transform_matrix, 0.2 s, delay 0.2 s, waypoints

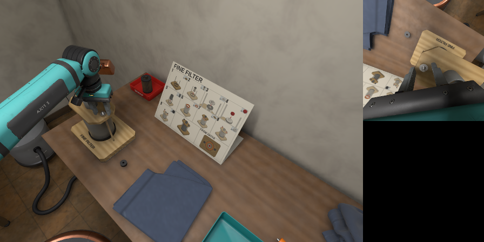R 599 109 1052, 0 0 -100, -47 88 0, 40. Base. Camera 281 -432 1654, 56 33 -76, 52 -85 1
matrix: -0.880 -0.474 0.000 0.599 -0.474 0.880 -0.003 0.109 0.001 -0.003 -1.000 1.052; gripper: 0.040
base: 0.000 0.000 0.000

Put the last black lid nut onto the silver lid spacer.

matrix: -0.621 -0.784 0.001 0.577 -0.784 0.621 -0.003 0.071 0.002 -0.003 -1.000 1.075
base: 0.000 0.000 -0.001
